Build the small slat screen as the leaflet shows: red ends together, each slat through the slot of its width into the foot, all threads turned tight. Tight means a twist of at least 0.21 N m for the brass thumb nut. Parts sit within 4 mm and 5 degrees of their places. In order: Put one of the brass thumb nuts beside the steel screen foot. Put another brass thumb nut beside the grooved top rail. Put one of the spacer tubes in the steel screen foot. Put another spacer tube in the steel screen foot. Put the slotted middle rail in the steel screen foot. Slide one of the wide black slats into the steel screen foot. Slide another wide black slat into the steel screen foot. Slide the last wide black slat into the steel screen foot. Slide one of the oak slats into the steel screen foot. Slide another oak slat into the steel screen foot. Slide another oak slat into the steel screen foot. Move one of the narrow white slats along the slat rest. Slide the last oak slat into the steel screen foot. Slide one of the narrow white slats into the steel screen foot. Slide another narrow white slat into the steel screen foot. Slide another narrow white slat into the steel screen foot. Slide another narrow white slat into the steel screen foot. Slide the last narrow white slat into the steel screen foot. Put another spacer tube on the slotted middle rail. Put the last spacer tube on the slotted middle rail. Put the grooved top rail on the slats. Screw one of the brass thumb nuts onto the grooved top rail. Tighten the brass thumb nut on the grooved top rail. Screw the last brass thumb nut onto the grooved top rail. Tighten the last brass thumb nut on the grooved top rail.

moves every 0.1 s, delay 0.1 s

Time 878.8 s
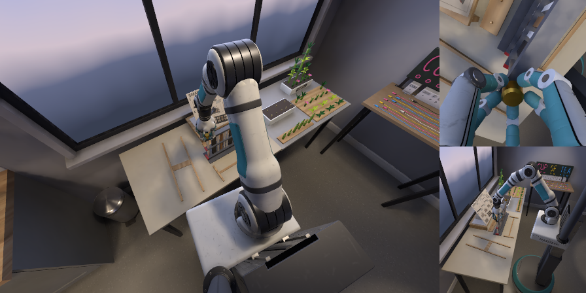C557 R480690395500600500519500402030t500478647i521493647m514519647r486518647l479493647e507551333

Rt500504497i493502496m495494496r505494496l507502496
Rt500505497i492502495m495493495r506493495l508503495
R502499500500503501500i493502496m495494496r505493496
R502499500500510501500i494502497
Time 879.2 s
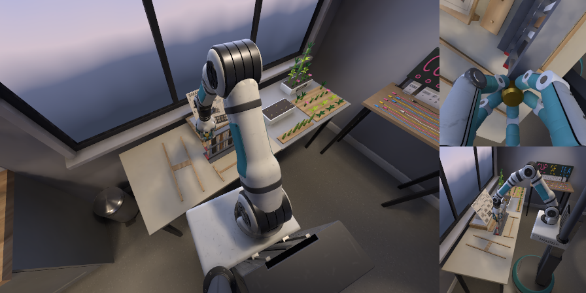C557 R480690395500600500519500402026t500479646i518494646m512517646r488517646l481494646e507551333

R501499500500520500500t500505498
R501499500500535500500l508502496
R501499500500547500500t500504498r504493496
R502499500500551500500t500505498m495494497r504492496
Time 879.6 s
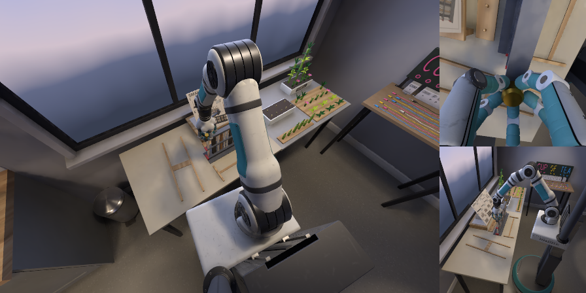C557 R480690395500600500478500402025t500480646i518494645m512517646r488517646l481494646e507551333

R501499500500552500500t500506497i492503496m494493496r505491495l509502496
R501499500500552500500t500507497i491504495m493491495r505490494l510502495
R501499500500552500500r505489494
R501499500500552500500
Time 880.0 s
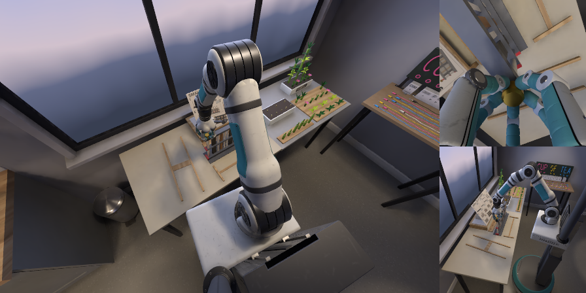C557 R480690395500600500415500447025t500480646i518494645m512517646r488517646l481494646e507551333

R502499500500552500500
R502499500500551500500l510503495
R502498500500551500500
R502498500500552500500
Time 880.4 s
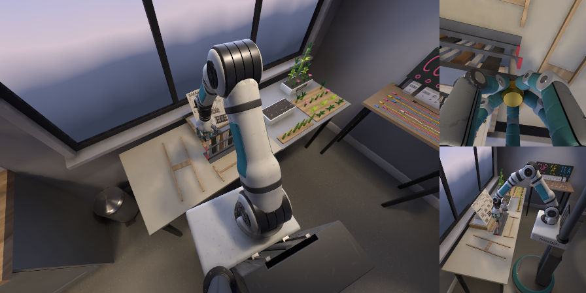C557 R480690395500600500403500524025t500480646i518494645m512517646r488517646l481494646e507551333

R502499500500552500500
R502498500500552500500
R502498501500552500500
R502499501500552500500
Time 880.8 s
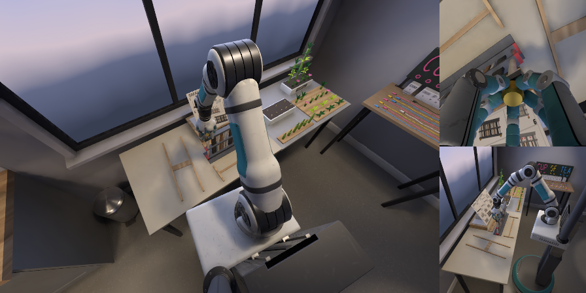C557 R480690395500600500449500586025t500480646i518494646m513516646r488517646l481494646e507551333

R502498500500552500500
R502498500500551500500r504490495l509503495
R502498500500551500500
R502498500501552500500
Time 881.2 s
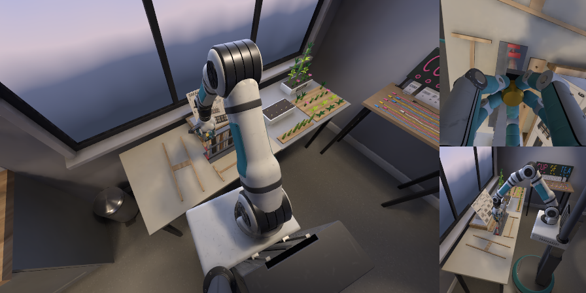C557 R480690395500600499526501597025t500479646i518494646m512516646r488516646l481494646e507551333

R502498500501552500500
R502498500500552500500
R502498500500552500500
R502498500500552500500
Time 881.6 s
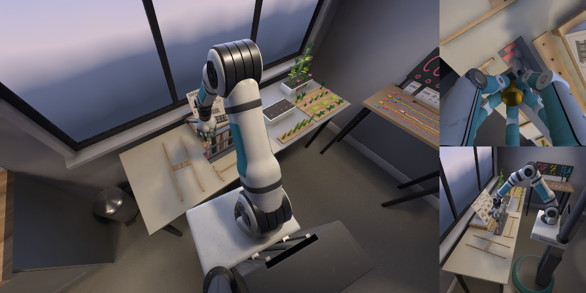C557 R480690395500600500587500549025t500479646i518494645m512516646r488516646l481493646e507551333

R502498500500552500500
R502498500500551500500
R502498500500551500500
R502498500500552500500t500508496i492504496m495492495l510504495
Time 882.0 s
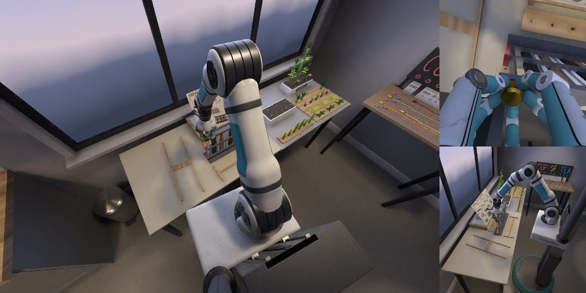C557 R480690395500600500596500473025t500479646i518494645m512516646r487516646l481493646e507551333

R502498499500548500500t500505497i495502498m497495497r503494497l507503497
R501498499500535500500t500501499i499500499m499499499r501498499l502501499
R501499500500522500500t500499500i501500500m500501500r500501500l500499500
R502499500500510500500l499499500
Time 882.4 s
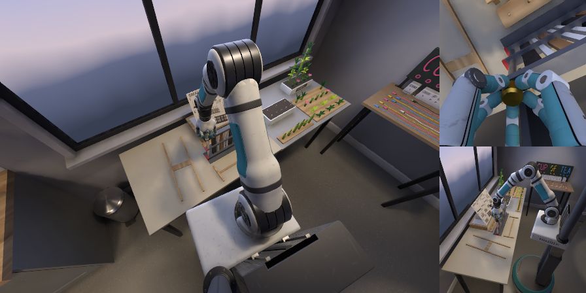C557 R480690395500600500562500422026t500479646i519493646m512517646r487517646l480493646e507551333

Rt500499500i501500500m500501500r499500500
R501499499t500499500m501501500l499499499
Rt500496500i504499500m502503500r498502499l497499499
Rm502503500r497503499
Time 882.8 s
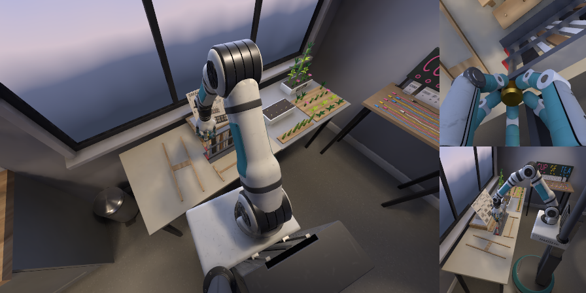C557 R480690395500600500558500418029t500477646i520493646m513518646r486518647l478492646e507551333

Ri503499500m502502500
Ri503499500m502502500l498500500
R501499499500494500500t500499501i503499501r500501501l498500501
R501499499500486500500r500501501
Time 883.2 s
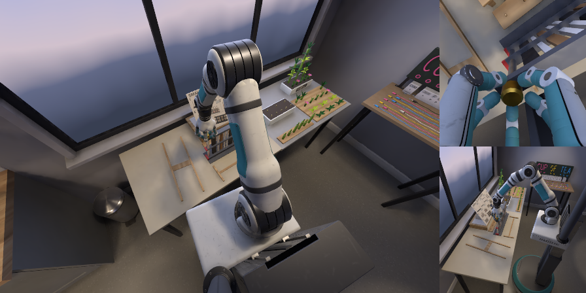C557 R480690395500600500559500419036t500474646i524492646m515521646r484521646l475492646e507551333

R501499500500472500500t500499500
R502499500500458500500i501500500
R502500499500451500500i501500500m500501501
R501499499500449500500
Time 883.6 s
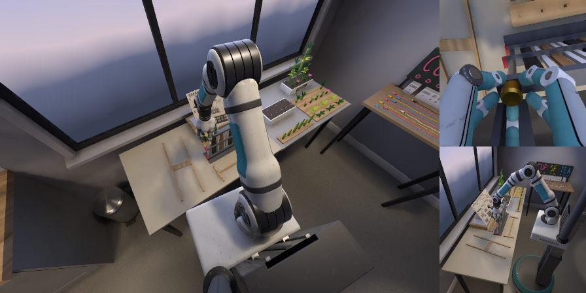C557 R480690395500600500591500458038t500473646i525492646m516522646r484522647l474492647e507551333

R501499499500448501500
R501499500500448501500
R501499500500448500500
R501499499500448500500
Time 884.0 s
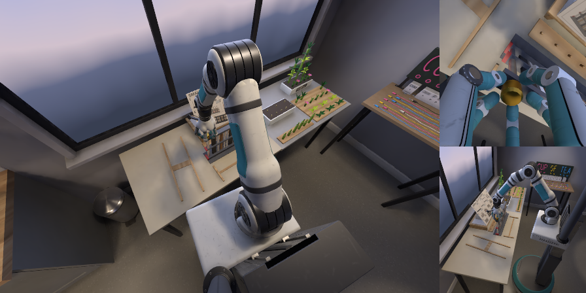C557 R480690395500600500594500535039t500473646i526492646m516523647r484522647l474492647e507551333

R501499499500448500500
R502499499500449500500
R501499499500449500500
R501499500500448500500
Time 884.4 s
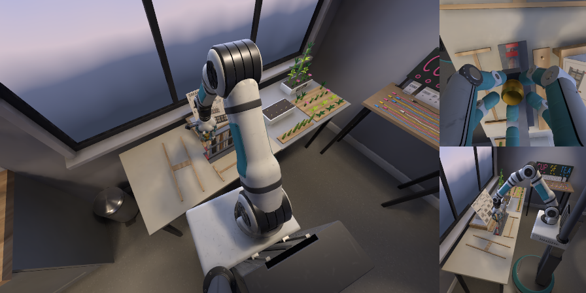C557 R480690395500600500541500591039t500473646i526492646m516523647r484522647l474492647e507551333

R501499500500448500500
R502500499500449500500
R502500499500449500500
R501499500500448500500
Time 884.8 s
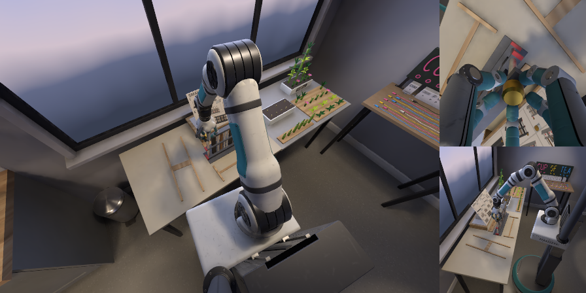C557 R480690395500600500463500593039t500473646i526492646m516523647r484522647l474492647e507551333

R501499500500448500500
R501499499500448500500
R501499499500448500500
R501499499500449500500
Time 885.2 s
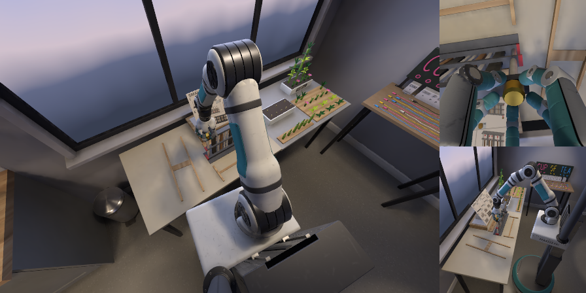C557 R480690395500600500408500538039t500473646i526492646m516523647r484522647l474492647e507551333

R501499499500449500500
R501499499500448500500
R501499500500448500500
R501499500500449500500
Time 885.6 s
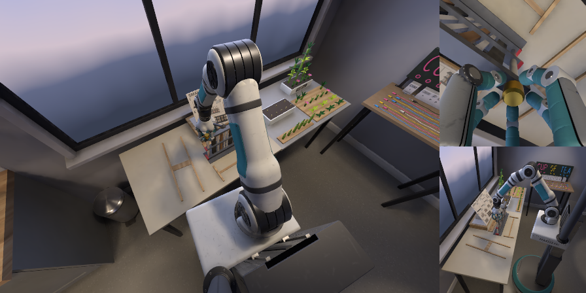C557 R480690395500600500408500461039t500473646i526492646m516523647r484522647l474492647e507551333

R502499499500449500500
R502499499500448500500
R501499499500448500500
R501499499500449500500m499498500r501500500l501500500
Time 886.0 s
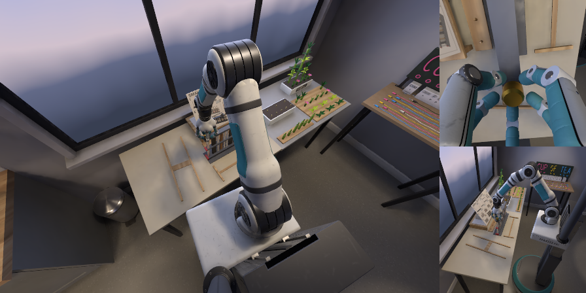C557 R480690395500600500463500407039t500473646i526492646m516523647r484522647l474492647e507551333

R501499499500458500500t500504500i496501500m497496500r503497500l504501500
R501499500500472500500t500505500m497495500r503496500l505501500
R501499500500485501500i495501500m497495500r503496500l505502500
Rt500505500i495502500m497496499r503496500l505502500
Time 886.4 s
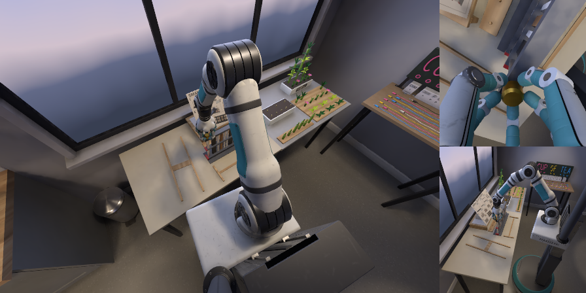C557 R480690395500600500517500402031t500477646i523492647m513519647r486519647l478493647e507551333

R502499499500499500500t500501500i499501500m499498499r501499500l501501500
Rt500503499i496502498m496495497r503495497l505502497
Rt500505497i492503495m494491494r506492494l510503494
R501500500500506500500r506492494
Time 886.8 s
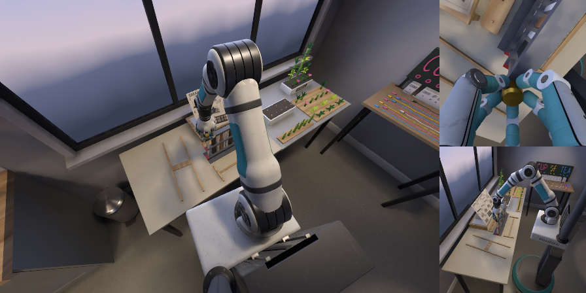C557 R480690395500600500520500402025t500480646i520494646m512516646r487517646l479493647e507551333

R501499500500515500500t500503498i495501497m495494496r505494496l507503496
R502499500500529500500r504494497l507503496
R502499500501542500500
R501499500501550500500i494502497m494494496l508503496
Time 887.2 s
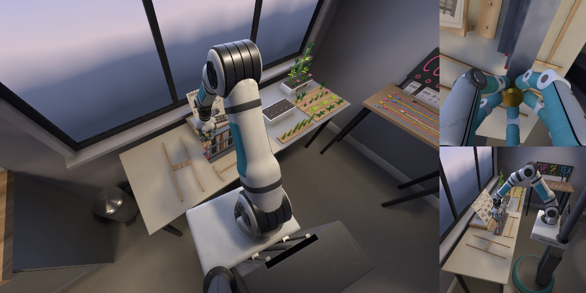C557 R480690395500600500487500401024t500480645i519494645m512516646r488517646l480494646e507551333

R501499500500552500500t500504498i493503497m493493496r505492496l510503496
R502499500500552500500t500505498i492503496m492492495r505491495l511503495
R502499500500552500500
R502499500500552500500m491492494
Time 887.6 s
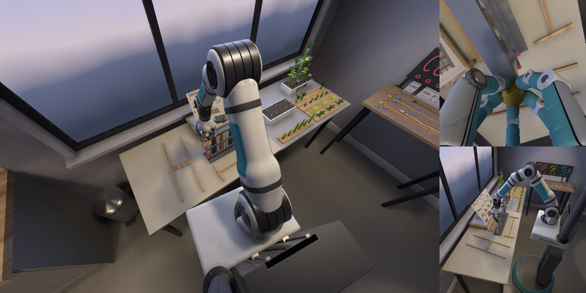C557 R480690395500600500420500440024t500481645i519494645m512516646r488517646l480494646e507551333

R502499500500552500500
R502498500500552500500
R502498500500552500500t500505497
R502499500501552500500i492503496
